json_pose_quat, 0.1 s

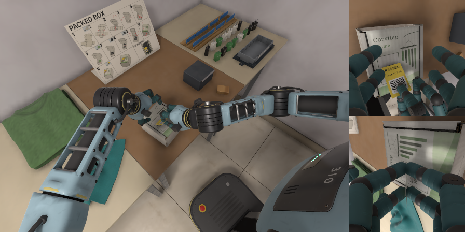R 493 94 133, 67 18 -72, -69 -20 -69, 0, tips 19 -6 128, 19 5 128, -19 5 128, -19 -7 128. L 550 132 168, 25 -45 -86, 17 -85 49, 61, tips 18 38 131, 19 -38 131, -19 -39 131, -19 39 131. Base. Camera 233 244 654, 41 -29 -86, -61 -79 -2
{"right": {"position": [0.493, 0.094, 0.133], "rotation": [0.295, -0.740, 0.559, -0.230], "gripper": 0.000, "thumb": [0.019, -0.006, 0.128], "index": [0.019, 0.005, 0.128], "middle": [-0.019, 0.005, 0.128], "ring": [-0.019, -0.007, 0.128]}, "left": {"position": [0.550, 0.132, 0.168], "rotation": [0.246, 0.957, 0.113, 0.102], "gripper": 0.061, "thumb": [0.018, 0.038, 0.131], "index": [0.019, -0.038, 0.131], "middle": [-0.019, -0.039, 0.131], "ring": [-0.019, 0.039, 0.131]}, "base": [0.000, 0.000, 0.000]}

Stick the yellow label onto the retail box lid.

{"right": {"thumb": [0.019, 0.001, 0.125], "index": [0.019, -0.006, 0.122], "middle": [-0.019, -0.007, 0.121], "ring": [-0.019, 0.006, 0.121]}, "left": {"gripper": 0.060, "thumb": [0.018, 0.039, 0.131], "index": [0.019, -0.039, 0.131], "middle": [-0.019, -0.038, 0.131], "ring": [-0.019, 0.038, 0.131]}}
